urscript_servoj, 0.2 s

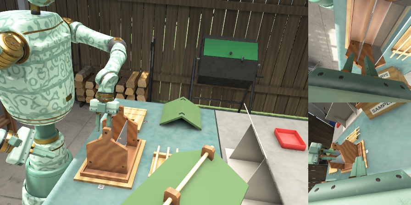R joints 41 113 -101 128 56 28 -150, 266 -406 1055, 74 40 -54, 7 -84 -54, 0. L joints 84 -9 -102 79 104 -70 18, 370 -179 1035, 0 -31 -95, 100 0 0, 30. Torso joints 465. Base. Camera 672 -1056 1608, -10 90 -43, 99 14 6
servoj([0.7205, 1.9652, -1.7680, 2.2383, 0.9780, 0.4920, -2.6148]) # right
rq_move(255) # right
servoj([1.4723, -0.1507, -1.7826, 1.3748, 1.8126, -1.2218, 0.3118]) # left
rq_move(185) # left
set_torso([0.465])
set_base([0.000, 0.000, 0.0000])

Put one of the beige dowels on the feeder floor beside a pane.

servoj([0.7209, 1.9649, -1.7686, 2.2384, 0.9790, 0.4915, -2.6156]) # right
servoj([1.5452, -0.1378, -1.7397, 1.4162, 1.8885, -1.2785, 0.3437]) # left
